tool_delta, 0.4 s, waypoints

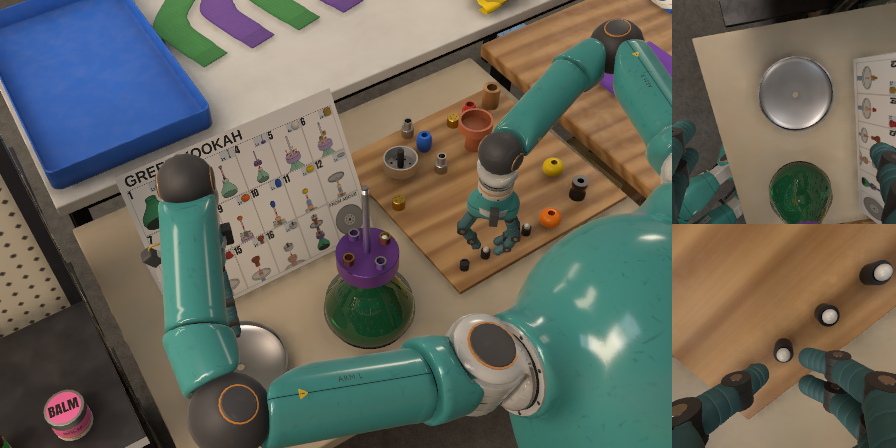R 219 1174 935, 0 100 0, 99 0 -12, 22, tips 0 -20 145, 12 19 147, -12 19 146. L -228 958 690, -1 100 0, -31 0 95, 126, tips 0 75 145, 12 -74 147, -12 -74 147. Base. Camera 1231, -4 76 65, 100 5 0

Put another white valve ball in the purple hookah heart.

R500500519500500500499t500500500i500500500m500500500 L500500500 B500500500
